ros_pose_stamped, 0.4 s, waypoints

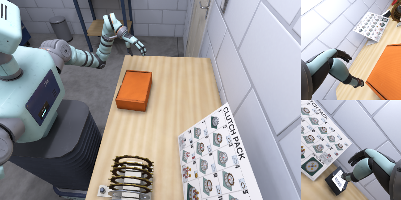R 595 -455 226, 45 4 -89, 89 8 45, 35, tips 13 16 105, 18 63 105, 3 63 105. L 416 352 214, 34 -17 -93, -83 42 -38, 69, tips 13 1 104, 17 -79 105, 4 -80 105. Base. Camera 549 -392 745, -6 63 -77, 100 8 -1
right_pose: {position: {x: 0.5950, y: -0.4547, z: 0.2259}, orientation: {x: 0.658, y: 0.717, z: 0.173, w: 0.155}}
right_gripper: {position: 0.0347}
right_thumb: {thumb_x: 0.0128, thumb_y: 0.0158, thumb_z: 0.1046}
right_index: {index_x: 0.0176, index_y: 0.0628, index_z: 0.1052}
right_middle: {middle_x: 0.0032, middle_y: 0.0634, middle_z: 0.1053}
left_pose: {position: {x: 0.4159, y: 0.3523, z: 0.2135}, orientation: {x: -0.514, y: 0.836, z: -0.162, w: 0.102}}
left_gripper: {position: 0.0687}
left_thumb: {thumb_x: 0.0126, thumb_y: 0.0014, thumb_z: 0.1041}
left_index: {index_x: 0.0174, index_y: -0.0795, index_z: 0.1050}
left_middle: {middle_x: 0.0037, middle_y: -0.0804, middle_z: 0.1049}
base: {forward: 0.0000, left: 0.0000, turn_left: 0.000}

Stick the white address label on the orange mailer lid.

right_pose: {position: {x: 0.6515, y: -0.5012, z: 0.1875}, orientation: {x: 0.722, y: 0.651, z: 0.157, w: 0.174}}
right_gripper: {position: 0.0345}
right_thumb: {thumb_x: 0.0127, thumb_y: 0.0155, thumb_z: 0.1046}
right_index: {index_x: 0.0175, index_y: 0.0627, index_z: 0.1052}
right_middle: {middle_x: 0.0032, middle_y: 0.0635, middle_z: 0.1053}
left_pose: {position: {x: 0.4161, y: 0.3524, z: 0.2133}, orientation: {x: -0.514, y: 0.836, z: -0.162, w: 0.102}}
left_gripper: {position: 0.0688}
left_thumb: {thumb_x: 0.0125, thumb_y: 0.0014, thumb_z: 0.1041}
left_middle: {middle_x: 0.0037, middle_y: -0.0807, middle_z: 0.1050}
base: {forward: 0.0000, left: 0.0001, turn_left: 0.000}
